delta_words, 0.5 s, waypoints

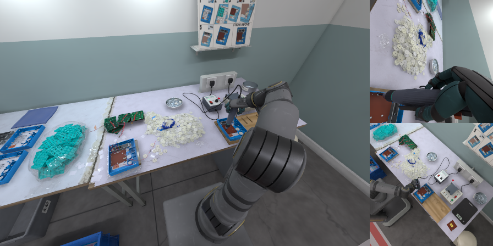R 240 394 475, 15 90 42, -92 -3 39, 33, tips 13 13 105, 20 58 105, 5 58 105. Base. Head -17 45. Camera 573, 0 71 71, 100 0 0

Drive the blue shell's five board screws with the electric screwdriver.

R up 7 close 15t501512498i499495499m500496499
